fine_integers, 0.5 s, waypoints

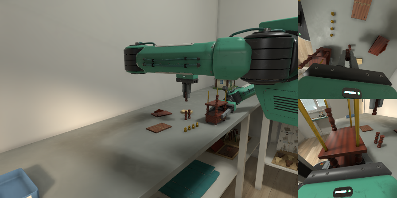R 467 -73 43, -17 95 -26, 98 17 1, 72. L 563 53 147, 0 0 -100, 98 17 0, 13. Base. Camera -189 743 371, 83 -50 -23, -52 -85 -3
46689,-7336,4349,-12510,-14999,-9641,7181,56335,5335,14657,20183,24065,83,1310,0,0,0

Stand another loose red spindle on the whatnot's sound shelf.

46631,-7377,4062,-12496,-14898,-9633,6167,49014,-1976,21874,20213,24079,69,9,5,-3,-1
